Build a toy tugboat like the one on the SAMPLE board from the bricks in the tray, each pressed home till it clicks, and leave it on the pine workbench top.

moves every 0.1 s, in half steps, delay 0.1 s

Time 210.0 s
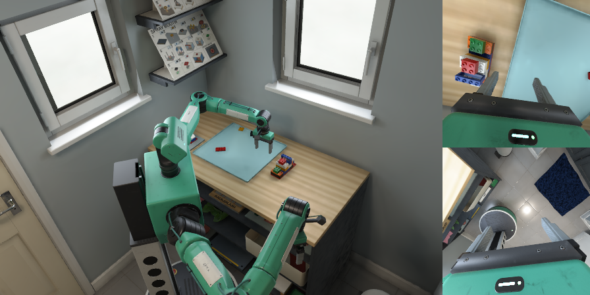C538 R545776447500600499520499402110e493734371 L529815645500600500416500554077e441748677

L406522561500470500500
L408522560500470500500
L408524560499470502500
L408522560499470502500
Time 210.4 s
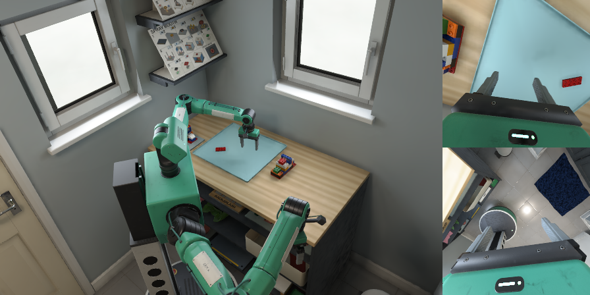C538 R545776447500600499520499402110e493734371 L512819656501600500407501538077e419755679

L408522562501472503500
L408522560502474501500
L408522560500474500500
L408522560500476500500
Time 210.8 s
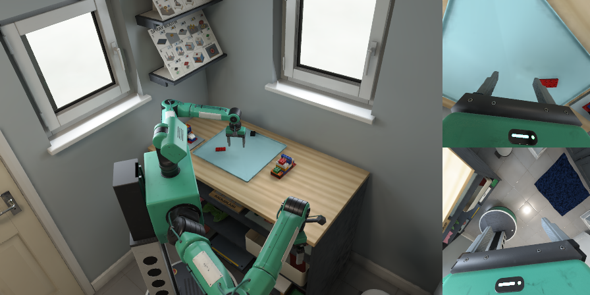C538 R545776447500600499520499402110e493734371 L493824668500600500402500519077e398760677

L413520559500480500500e414526473
L419520553500484500500
L438514540500488500500
L457510528
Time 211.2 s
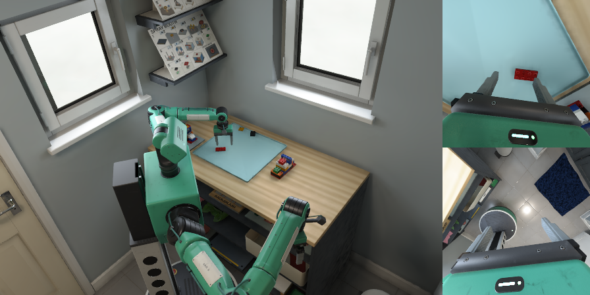C538 R545776447500600499520499402110e494734371 L476829680500600500400500505077e382764671

L478502514502498501500
hold
L499498497
hold
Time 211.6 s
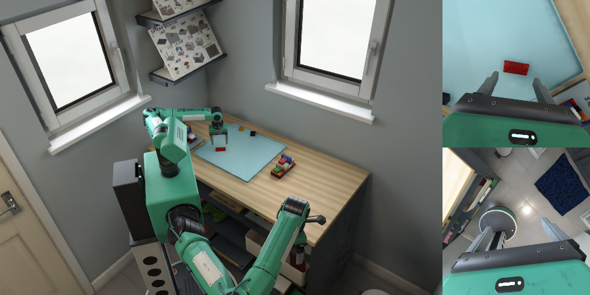C538 R545776447500600499520499402110e494734371 L472829683500600500400500503077e380765670

hold
hold
hold
L499498497
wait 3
L501522498
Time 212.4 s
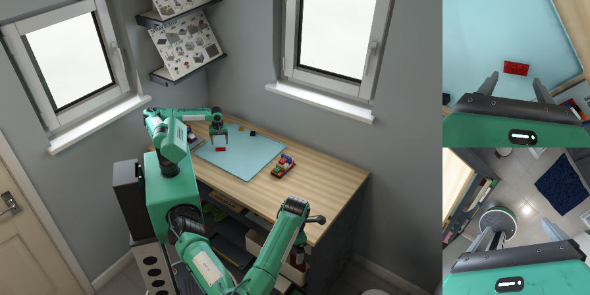C538 R545776447500600499520499402110e494734371 L472830683500600500400500503077e380764670

L503544497498498499500
L501540496
L499522497
L498514499
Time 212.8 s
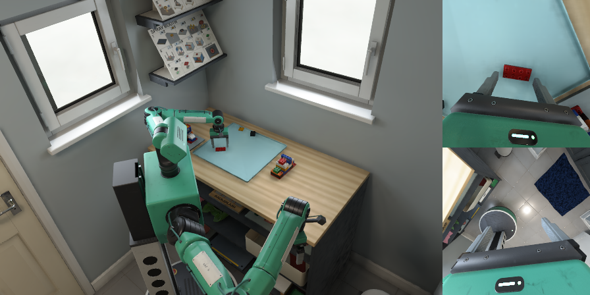C538 R545776447500600499520499402110e494734371 L473837682500600499400500502077e382763671

L498514499
L498510499
hold
hold
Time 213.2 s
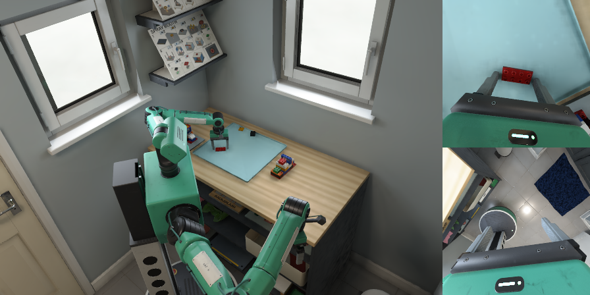C538 R545776447500600499520499402110e494734371 L473839682500600499400500502077e382763671

L499496497500502500472
hold
L498498499500500500500
hold
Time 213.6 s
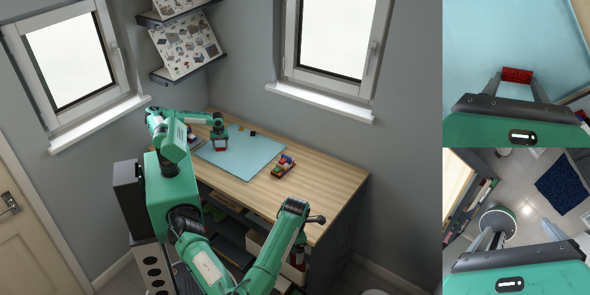C538 R545776447500600499520499402110e494734371 L473839682500600499400500503063e382763671

hold
hold
L501478498e496506499
L506452496500502500500e496506499
L519428487500506500500e511506504
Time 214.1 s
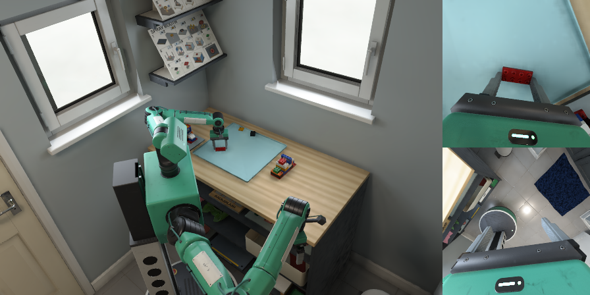C538 R545776447500600499520499402110e494734371 L473836682500600499400500503063e382764671

L537418477500508500500
L563432464500512500500
L581456453500514500500
L589476448500518500500
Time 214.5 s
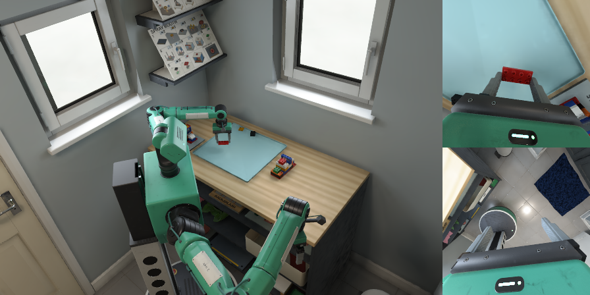C538 R545776447500600499520499402110e494734371 L483822677500600499400500510063e392762675

L592482446500520500500
L592484446500522500500
L594484447500524500500
L594484445501526498500
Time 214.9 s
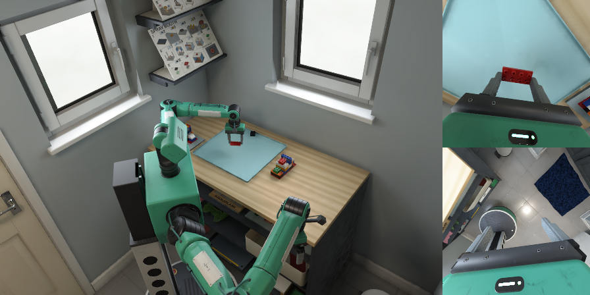C538 R545776447500600499520499402110e494734371 L505819665499600499404499526063e413756679

L594484447501526498500e608470500
L592486446500526500500e605468495
L592484446500526500500e609474488
L592486446501526498500e605480483
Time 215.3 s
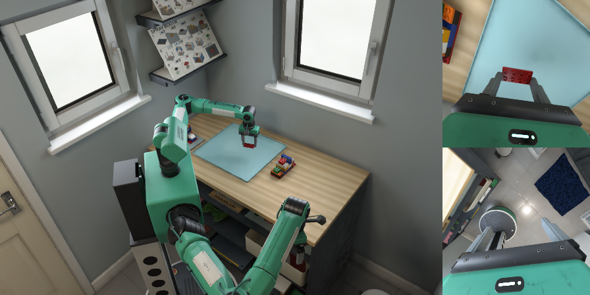C538 R545776447500600499520499402110e493734371 L524816654499600500410499544063e435750678

L594486447501526498500e605480476
L594486447499524497500e605480470
L592490446498522499500
L592494446500520500500
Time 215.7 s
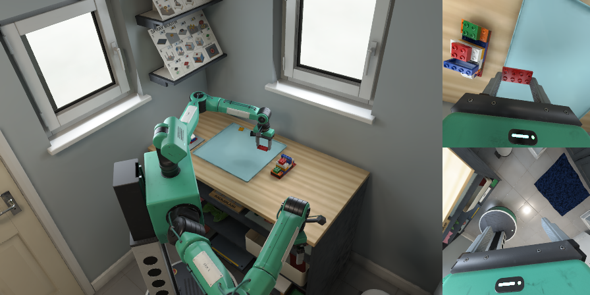C538 R545776447500600499520499402110e493734371 L544814643499600499419500559063e456747673

L592498446501518498500
L589502450501516498500
L579506455501514498500e584500450
L556512466
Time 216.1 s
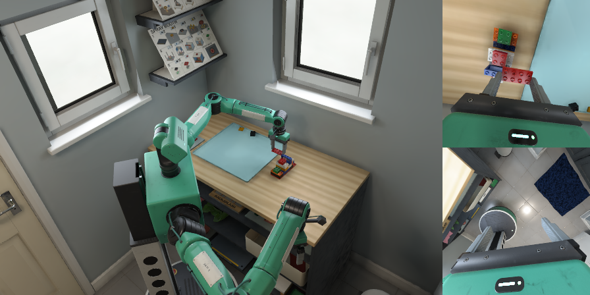C538 R545776447500600499520499402110e493734371 L561814634499600500426499567063e475746663

L532514481501504498500
L511510493
L502504501498502499500
hold
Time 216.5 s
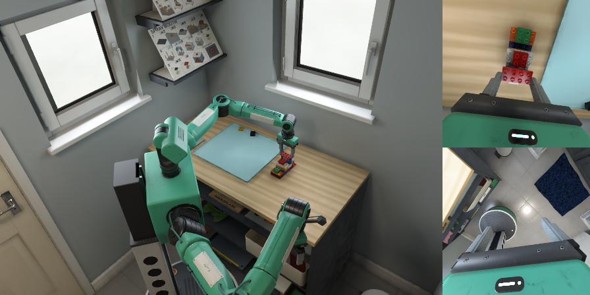C538 R545776446500600499520499402110e493734371 L567817630499600500428500570063e480747660

hold
L496500499503500499500
L496502501
L497504501501500498500
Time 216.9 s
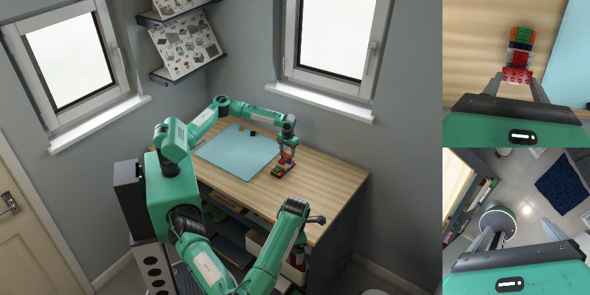C538 R545776446500600499520499402110e493734371 L567817630500600500429500570063e480747660

L497504501
L497504501
L497504501
L498508499
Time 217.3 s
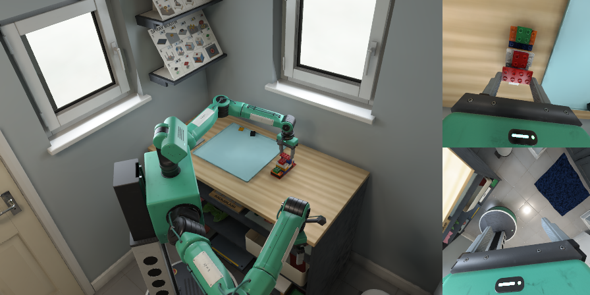C538 R545776447500600499520499402110e493734371 L567819630500600500429500570063e479748661

L498512499
L498518499
L498524499
L498524499
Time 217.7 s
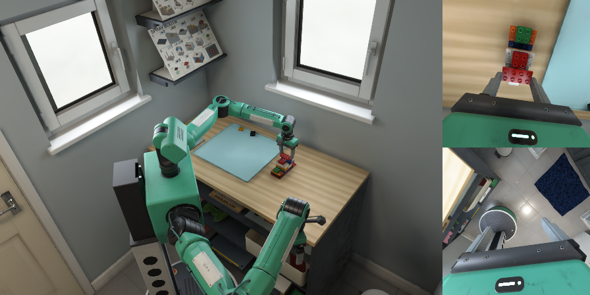C538 R545776446500600499520499402110e493734371 L567819630501600500429500570063e480749660

hold
hold
L497508501
L497498501500500500510
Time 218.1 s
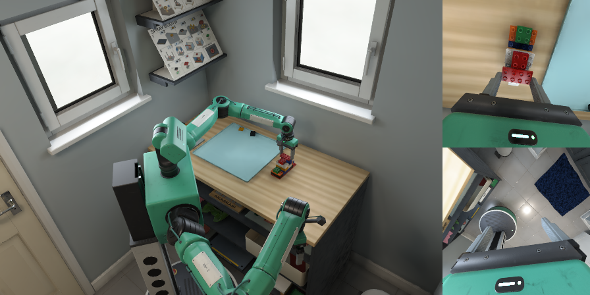C538 R545776446500600499520499402110e494734371 L567819630501600500429500570063e480749660

L498496499
L496494499
hold
L496494501500498500500
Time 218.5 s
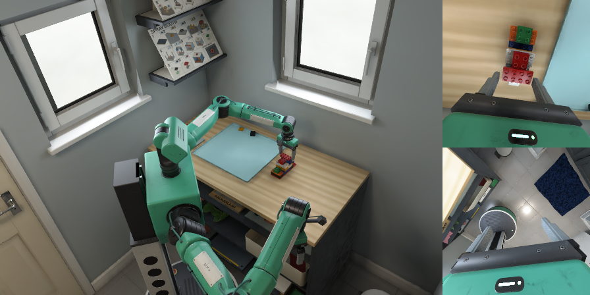C538 R545776446500600499520499402110e493734371 L567819630501600500429500570073e479749661

L497482501500494500500
L496468505500488500473e501484498
L489466515500478500500e492482504
L480472529500466500500e482486511
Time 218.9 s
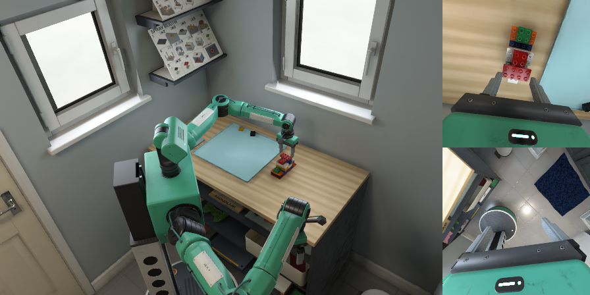C538 R545776446500600499520499402110e493734371 L566814632500600500421500561046e478746661

L472482539500460500500e473492516
L473488544500460500500
L473494544500460500500
L473498544500460500500
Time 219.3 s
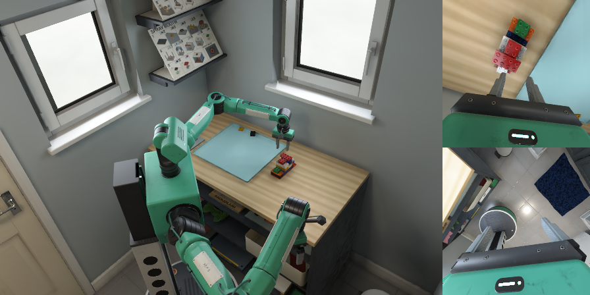C538 R545776447500600499520499402110e493734371 L561812640500600500408500539046e471745665

L471498543500460500500
L471498543500460500500
L471498543500460500500
L471500543500460500500e475498513
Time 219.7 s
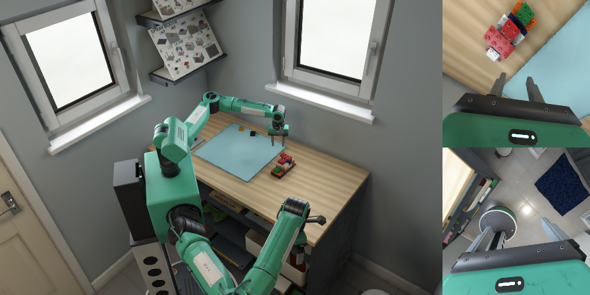C538 R545776447500600499520499402110e493734371 L556812649500600500401500511046e464746669

L471500543500460500500
L473502542500460500500
L473504544500460500500
L473506544500460500500
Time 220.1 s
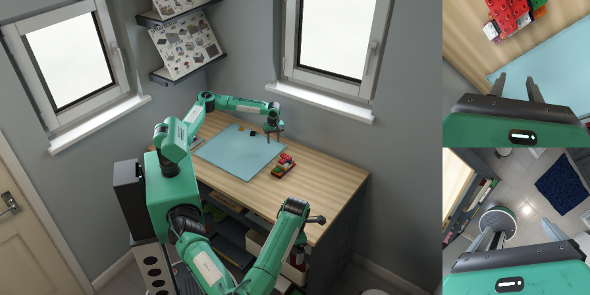C538 R545776447500600499520499402110e493734371 L550812658500600500402500482046e458746672

L471506543500460500500
L471508541502460501500
L471508541502460501500e481498506
L473508542500460500500e481500506
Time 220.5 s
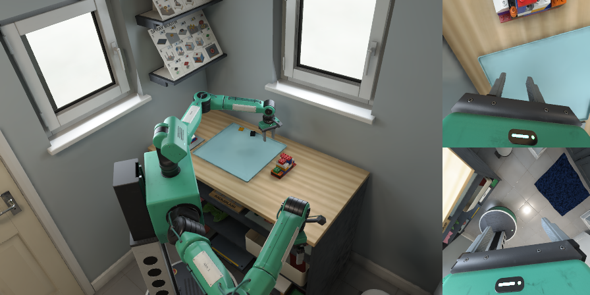C538 R545776447500600499520499402110e493734371 L544815668500600501413500451046e452747674

L473508542500460500500
L471510541500460500500
L471508541500460500500
L471508541500460500500
